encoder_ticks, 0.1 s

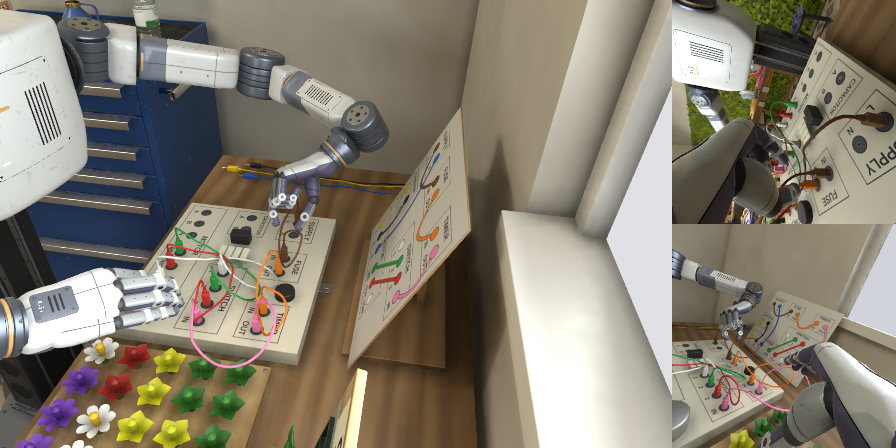R joints 15 64 -7 120 108 -52 -15, 463 -207 188, 4 56 -83, 67 60 44, 96, tips 15 -12 123, 21 106 124, 4 106 125, -13 107 122, -28 104 102. L joints 75 37 -77 70 133 -99 -141, 526 136 108, 2 -59 -81, 97 22 -14, 15, tips 15 -26 124, 15 -68 125, 6 -44 71, -10 -41 65, -22 -39 59. Torso joints 616. Base. Camera 850 -546 661, -26 76 -60, 94 34 2
2215,2781,1966,3409,3278,1461,1879,96,15,-12,123,21,106,124,4,106,125,-13,107,122,-28,104,102,2899,2468,1174,2844,3557,919,445,15,15,-26,124,15,-68,125,6,-44,71,-10,-41,65,-22,-39,59,616,0,0,2048

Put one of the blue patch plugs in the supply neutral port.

2215,2781,1966,3410,3278,1461,1880,96,15,-12,123,21,106,124,4,106,125,-13,107,122,-28,104,102,2984,2476,1130,2893,3505,916,619,14,15,-26,124,14,-68,125,6,-44,73,-10,-40,65,-21,-39,59,616,0,0,2048
